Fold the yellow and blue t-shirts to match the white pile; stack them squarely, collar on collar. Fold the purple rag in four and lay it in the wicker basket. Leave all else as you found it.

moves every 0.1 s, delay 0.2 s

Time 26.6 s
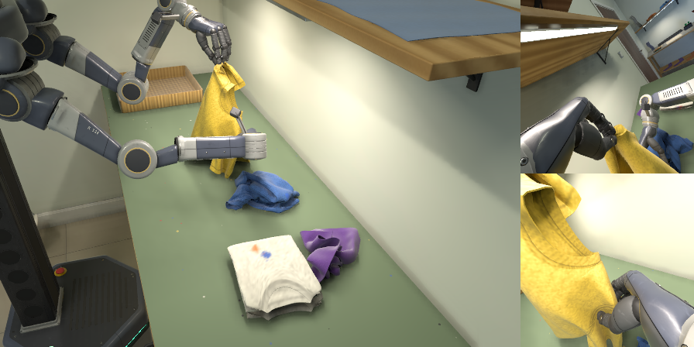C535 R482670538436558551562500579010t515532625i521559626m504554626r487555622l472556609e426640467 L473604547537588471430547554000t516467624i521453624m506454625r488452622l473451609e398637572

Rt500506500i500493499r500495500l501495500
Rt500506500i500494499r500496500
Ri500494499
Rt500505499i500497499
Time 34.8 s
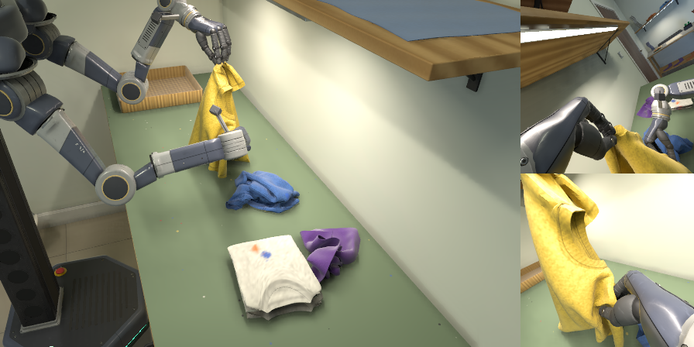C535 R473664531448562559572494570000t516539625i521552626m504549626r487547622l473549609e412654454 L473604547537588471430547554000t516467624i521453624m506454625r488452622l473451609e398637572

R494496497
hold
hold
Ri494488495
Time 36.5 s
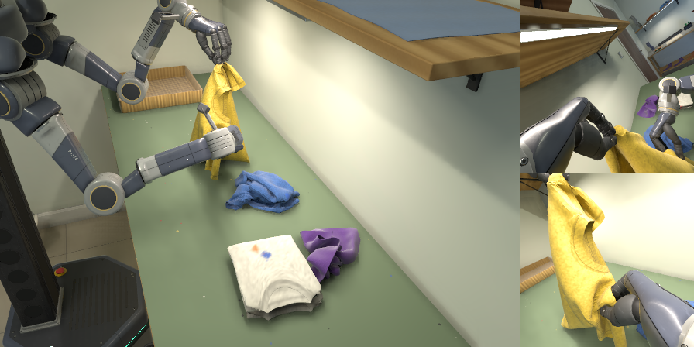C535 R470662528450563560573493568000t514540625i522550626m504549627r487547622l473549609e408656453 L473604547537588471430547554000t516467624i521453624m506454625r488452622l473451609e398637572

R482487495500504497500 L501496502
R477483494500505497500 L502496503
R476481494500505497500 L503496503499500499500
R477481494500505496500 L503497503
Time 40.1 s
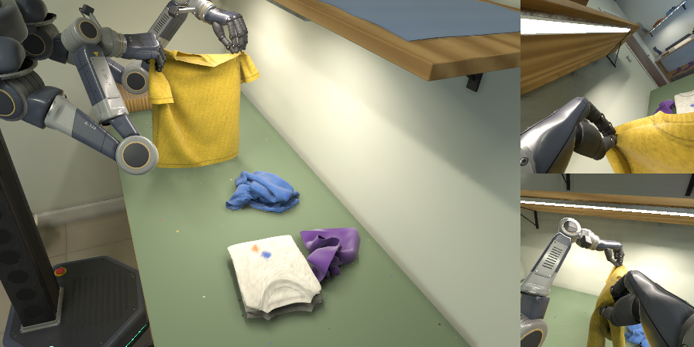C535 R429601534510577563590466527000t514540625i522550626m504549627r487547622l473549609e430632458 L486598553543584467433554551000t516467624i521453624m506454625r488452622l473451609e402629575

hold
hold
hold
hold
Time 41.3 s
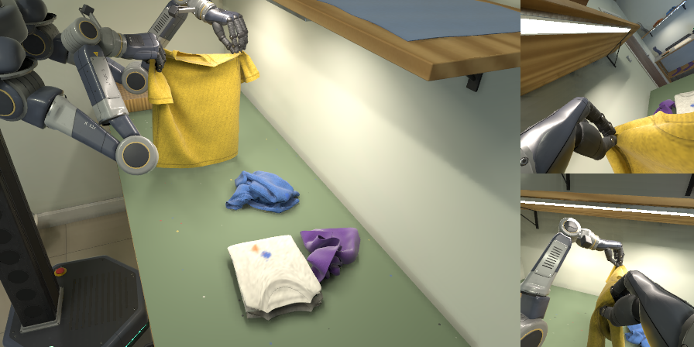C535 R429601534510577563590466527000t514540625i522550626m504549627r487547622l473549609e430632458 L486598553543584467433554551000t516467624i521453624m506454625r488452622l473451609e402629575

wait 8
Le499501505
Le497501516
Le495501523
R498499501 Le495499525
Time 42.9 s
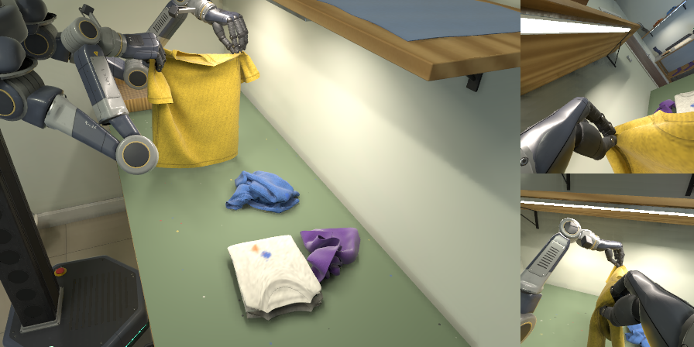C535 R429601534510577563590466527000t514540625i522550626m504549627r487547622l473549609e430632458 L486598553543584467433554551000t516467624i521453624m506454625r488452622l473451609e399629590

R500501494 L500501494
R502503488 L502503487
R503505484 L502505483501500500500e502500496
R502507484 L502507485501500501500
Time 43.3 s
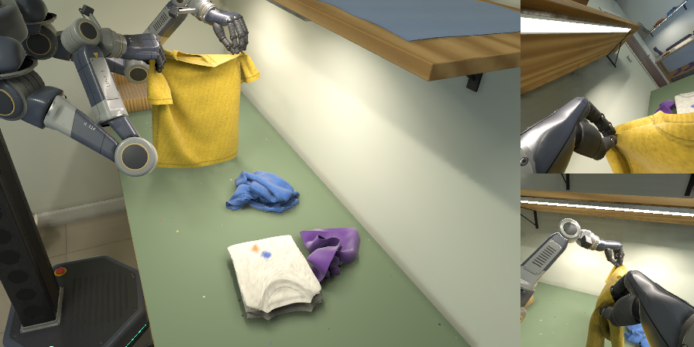C535 R429602532510577563590466527000t514540625i522550626m504549627r487547622l473549609e429634456 L486599551543584467433554551000t516467624i521453624m506454625r488452622l473451609e398627594

R498509495 L499508495501500501500
R494510508 L495510507501500501500
R491511520 L491511519501500501500
R489512526 L489512527501500502500
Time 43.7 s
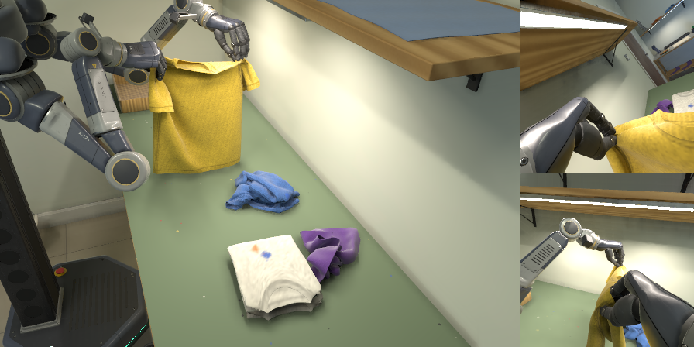C535 R429606529510577563590466527000t514540625i522550626m504549627r487547622l473549609e425640453 L486603548542585469432552552000t516467624i521453624m506454625r488452622l473451609e397629594

R488513527 L489513528501500502500
R489514525500501500500e500502515 L489513525501500502500
R490515523499501501500 L489516523502500502500
R490517521498501501500 L490517522502500503500
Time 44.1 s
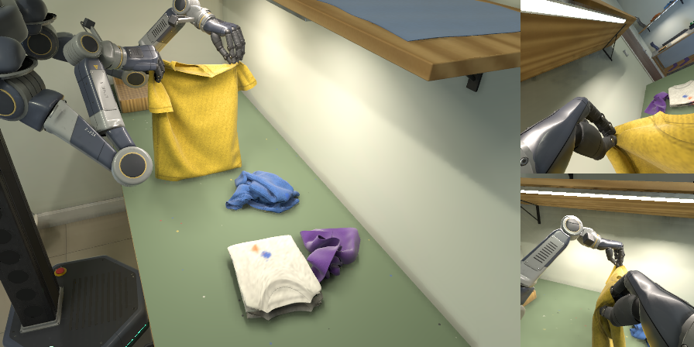C535 R425612541511577563590466527000t514540625i522550626m504549627r487547622l473549609e425641461 L482609560539587470431550552000t516467624i521453624m506454625r488452622l473451609e393633599

R490519521498502501500 L490519522502500503500
R490520521498502501500 L490520522503500503500
R489521521498501502500 L490521521503501503500
R490521521499501502500 L490522521502501503500
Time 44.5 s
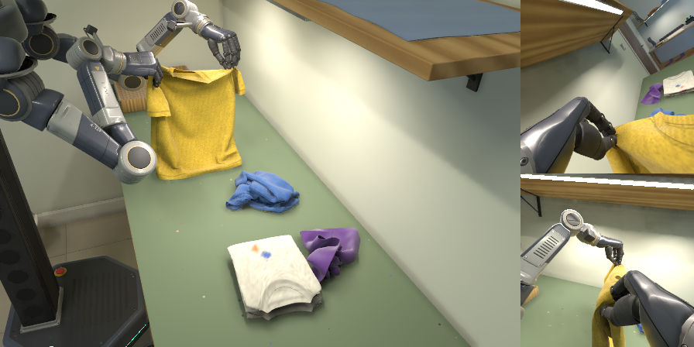C535 R421621551510579560591469526000t514540625i522550626m504549627r487547622l473549609e424643468 L478618570536589473429545554000t516467624i521453624m506454625r488452622l473451609e388637602

R490521520499501501500e495505510 L490522521502500504500
R490521520498501501500e496503510 L491522521503500504500
R490521521498502501500e495504513 L491522522503500503500
R490521521498502502500e494505514 L490521521502500503500
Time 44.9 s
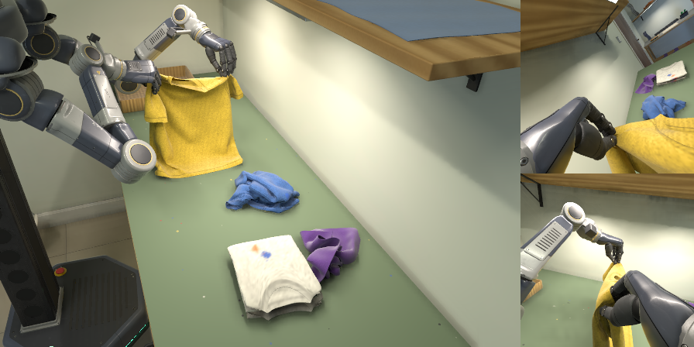C535 R417630560509581558593472525000t514540625i522550626m504549627r487547622l473549609e421646474 L474628580531592476427539556000t516467624i521453624m506454625r488452622l473451609e383641605

R490521521498502502500e495504514 L490521521502500503500
R490521521498502502500 L490521521503500503500
R490521520 L490522521503500503500
R491520520498501501500 L491521521502500503500
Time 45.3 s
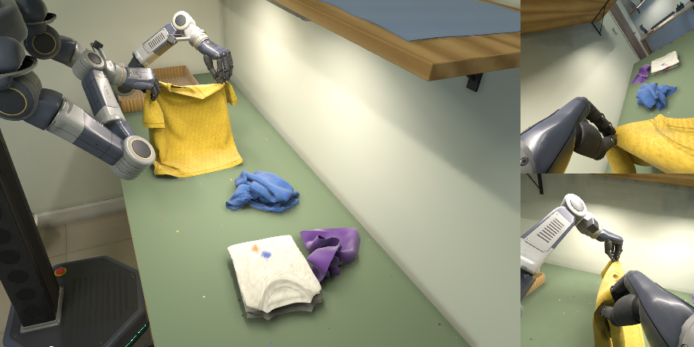C535 R413640570509583554594475523000t514540625i522550626m504549627r487547622l473549609e419647481 L470638591527594479425534557000t516467624i521453624m506454625r488452622l473451609e378644607

R491521521498502502500 L491521520502500503500
R490521521498502502500 L491521521503500503500
R490521520498502502500e494499516 L491522521503500503500
R491520520498502501500e495498516 L491521520502500503500
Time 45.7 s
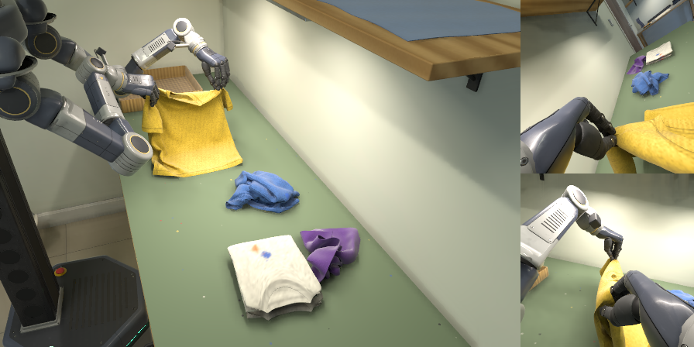C535 R409650580508585552595478521000t514540625i522550626m504549627r487547622l473549609e415649488 L466648601522596482424528558000t516467624i521453624m506454625r488452622l473451609e374647608

R491520519498502501500e493499516 L491521519502500503500
R491520518498502502500e492500515 L491521519503500503500
R491519518498502502500e492499515 L491520519503500502500
R492518518498502502500e492499515 L491519519503500502500
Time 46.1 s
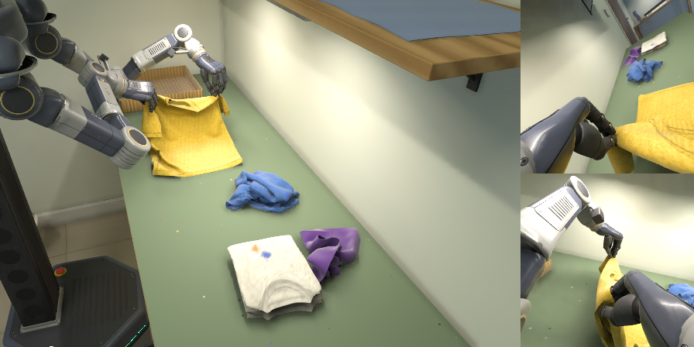C535 R405660589508587548596481519000t514540625i522550626m504549627r487547622l473549609e412648495 L462659610518597486423523559000t516467624i521453624m506454625r488452622l473451609e371648610

R492518518498501502500e492498515 L492519518502500503500
R491518517498501502500e491497515 L492519518502500503500
R491518517498502501500e490497516 L492519517502500502500
R491518517498502502500e490497516 L491519517502499502500
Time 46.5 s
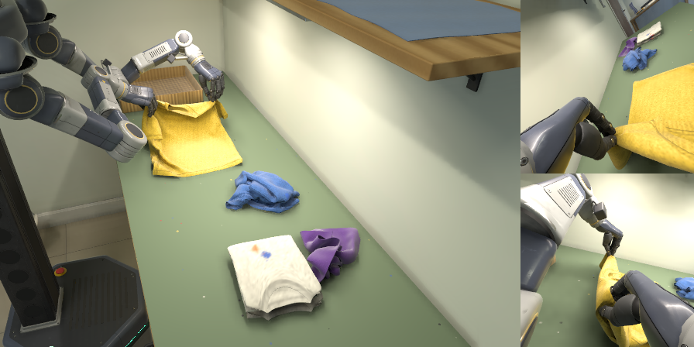C535 R402669598506589545597485517000t514540625i522550626m504549627r487547622l473549609e408647503 L458668619514598489422518560000t516467624i521453624m506454625r488452622l473451609e368648612

R492517516498502502500 L491518517502499502500
R492517515498501502500 L492518517502500502500
R493516515498501502500 L493517516502500502500
R494515514498502501500 L494516514502500502500
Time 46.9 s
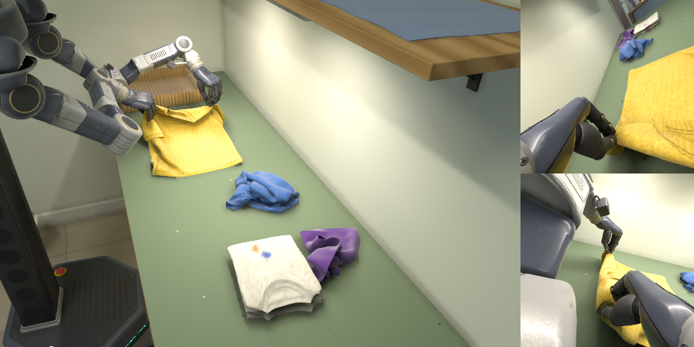C535 R398677605504591541598488515000t514540625i522550626m504549627r487547622l473549609e403646510 L455677627511599491421514560000t516467624i521453624m506454625r488452622l473451609e367648613

R494514512498502501500 L494515513502500502500
R494512511498501502500 L494514512502500502500e498493508
R495511510498501502500 L495513510e496492510
R495511509498501501500 L495512510501500501500e497493509
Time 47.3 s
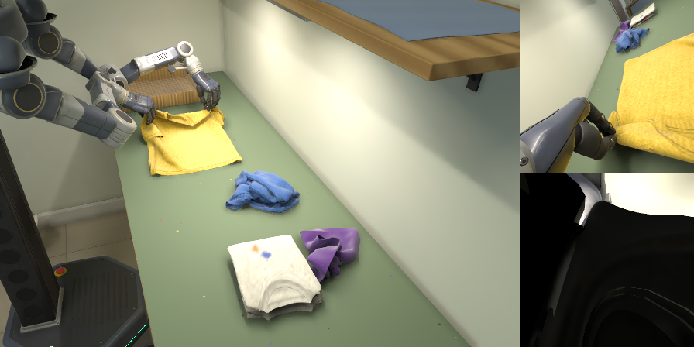C535 R396684612503593538599491513000t514540625i522550626m504549627r487547622l473549609e398644516 L452684634508599493421510560000t516467624i521453624m506454625r488452622l473451609e366646615

R496510508498501501500 L496511509501500501500e499494507
R496508508 L496510508501500501500e500494506
R497506505499501501500 L497508505501500501500e500494505
R498504503 L498505503e500495504
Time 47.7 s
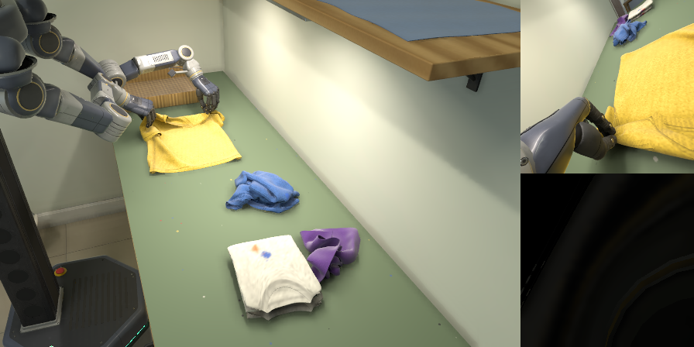C535 R394689616502594535599493512000t514540625i522550626m504549627r487547622l473549609e393642521 L451690639506600495421508560000t516467624i521453624m506454625r488452622l473451609e365644618

R499502501 L498502501501500500500
hold
hold
hold
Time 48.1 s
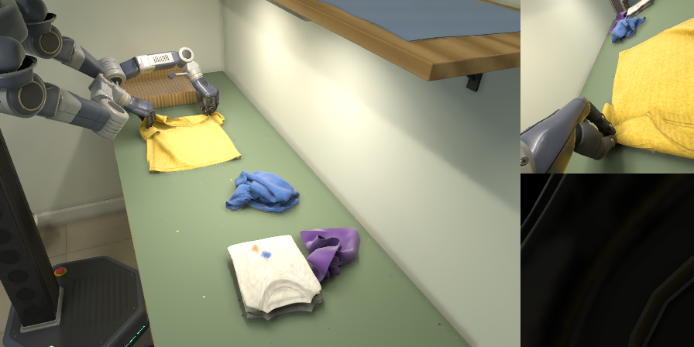C535 R394691617502594534599494511000t514540625i522550626m504549627r487547622l473549609e392641522 L450692640506600496421507560000t516467624i521453624m506454625r488452622l473451609e364643619

hold
hold
R500499498 L500499498
hold
hold
L499498498
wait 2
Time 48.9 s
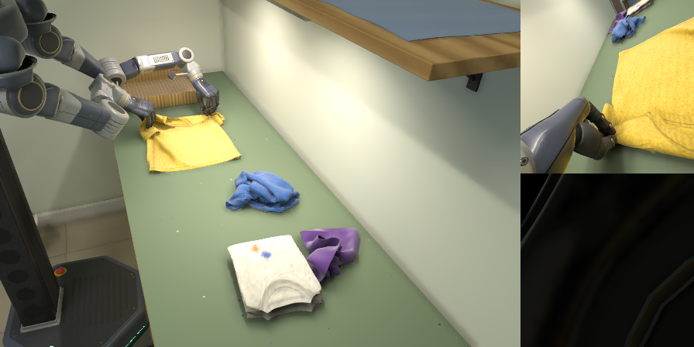C535 R394690617502594534599494511000t514540625i522550626m504549627r487547622l473549609e392641522 L450692640506600496421507560000t516467624i521453624m506454625r488452622l473451609e364643619

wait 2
Ri497486494
Rt502516493i498493497m500497497r499505501l498505501 L499499499t502474489i499510495m499503497r499496500l499496501
Rt501498498i499510501m500511498r500511500l498516501 Lt500492497i500493500m498489500r499485501l498488501
Rt501484500i500519500m500519499r499521501l500519501 Lt499507500i500481501m499483500r499482501l499481500
Rt501480500i500520499m500521499r500522501l501518500 Lt498511501i498478501m498479501r500483500l500482500
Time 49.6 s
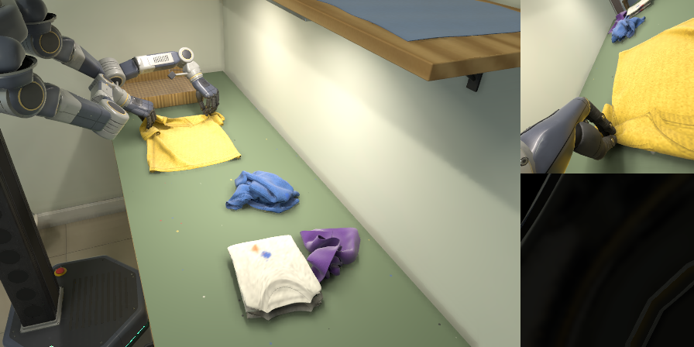C535 R394691617502594534599494511000t514541624i521553626m504552626r487552622l471555610e392641522 L450691640506600496421507560000t517465623i523452625m506451625r487448622l472447610e364643619

Rt500482501m500514500r501513500l501509499 Lt499514502i498482500m499484500r501490499l501489499
Rt500492501m500506500r501506499l501506499 Lt499506501i499493500m499492500l501495499
Rt500498500i500501500m500501500 Lm500498500
hold
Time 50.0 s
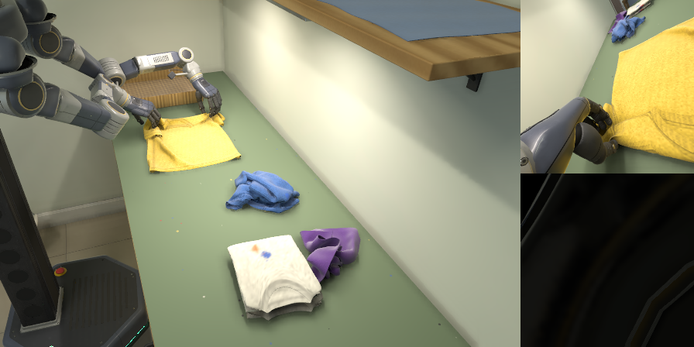C535 R394691617502594534599494511036t515521624i521572625m504572625r488571622l472572610e392641522 L450691640506600496421507560032t515476624i521430625m504430625r487431622l472429609e364643619

hold
Rl500501500
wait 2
R497498501500498500500 L499497502
R495496505500495500500 L498495506500499499500
R493492508501493499500 L497493509499498499500
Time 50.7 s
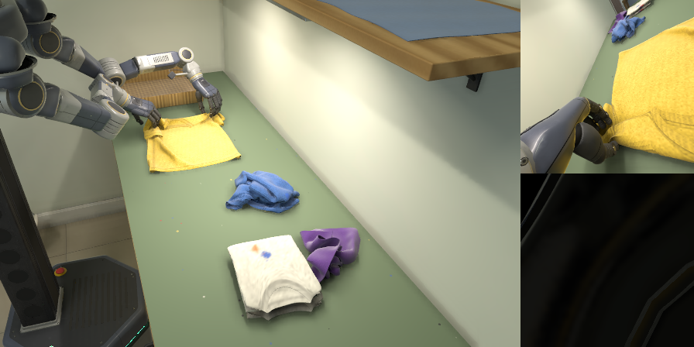C535 R394690617501594534599494513036t515521624i521572625m504572625r488572622l473574610e392641522 L450691640506600496421507560031t515476625i521430625m504430625r487430622l472428609e365643619

R492489508501492498500 L496491511499498499500
R492487505500491498500 L496488510499498499500
R494486502500490498500 L496486508499498498500
R496484498499489498500 L495484505499497498500
